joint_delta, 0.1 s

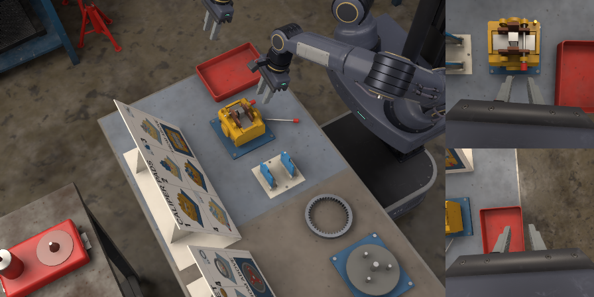R joints 54 17 55 96 141 -57 10, 496 -340 169, 34 0 -94, 0 -100 0, 34. L joints -18 47 39 92 118 -67 75, 459 -80 113, 32 -2 -95, -7 -100 0, 28. Torso joints 444. Base. Camera 915 702 1367, -18 -47 -86, -88 47 -7

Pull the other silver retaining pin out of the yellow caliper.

R500500500500501500500500 L479523483459494486527500
